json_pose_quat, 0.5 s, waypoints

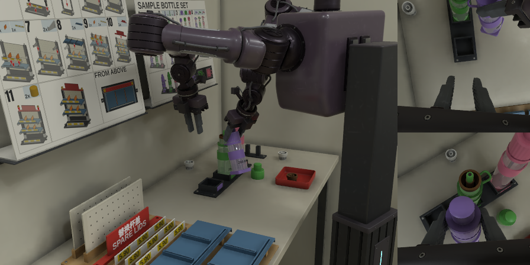R 397 42 193, 54 -4 -84, -8 -100 0, 49. L 400 209 253, 5 -23 -97, -98 -20 0, 28. Base. Camera -659 1030 632, 75 -59 -28, -63 -78 -3
{"right": {"position": [0.397, 0.042, 0.193], "rotation": [0.009, 0.959, -0.039, 0.282], "gripper": 0.049}, "left": {"position": [0.400, 0.209, 0.253], "rotation": [0.074, 0.770, -0.628, 0.091], "gripper": 0.028}, "base": [0.000, 0.000, 0.000]}

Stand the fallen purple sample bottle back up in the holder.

{"right": {"position": [0.414, 0.126, 0.198], "rotation": [-0.086, 0.880, 0.173, 0.433], "gripper": 0.040}}
